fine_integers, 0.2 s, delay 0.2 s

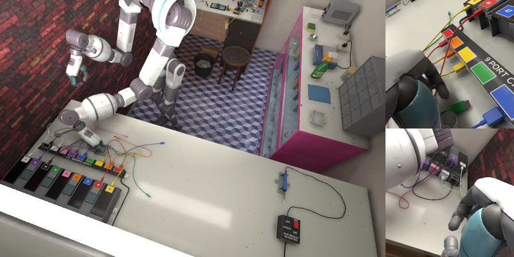R 548 -53 199, 0 -1 -100, 94 34 0, 2, tips 24 42 133, 27 75 135, 9 54 93. L 715 287 16, 9 5 -99, 42 -91 -1, 13, tips 24 -35 133, 26 -81 135, 8 -54 93. Base. Camera 647 985 1102, -37 -34 -86, -73 68 5
54791,-5321,19938,18032,25693,-74,219,2417,4180,13297,2693,7462,13549,853,5416,9258,71471,28651,1576,-30317,-6655,-1595,1285,2408,-3461,13342,2590,-8145,13533,849,-5427,9254,0,0,0

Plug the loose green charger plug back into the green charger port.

54764,-5352,19926,18035,25697,-75,174,2387,4114,13289,2665,7408,13481,777,5415,9293,72107,28521,483,-30502,-6348,-1659,1291,2400,-3379,13314,2529,-8198,13527,849,-5429,9267,-3,-3,1
